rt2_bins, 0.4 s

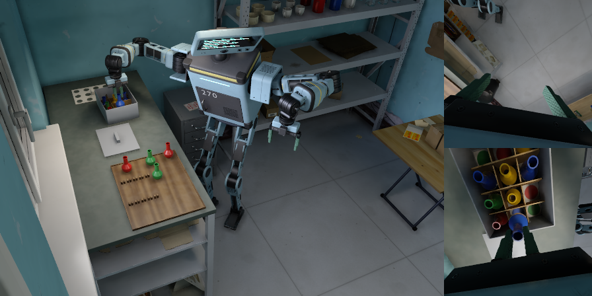R 277 -536 161, 0 -1 -100, -80 59 0, 22. L 378 456 262, 0 0 -100, 0 100 0, 110. Base. Camera 1763 779 1376, -70 -32 -64, -43 90 3

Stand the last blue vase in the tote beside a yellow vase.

0 128 128 85 128 128 128 252 128 128 128 128 128 128 0 128 128 128
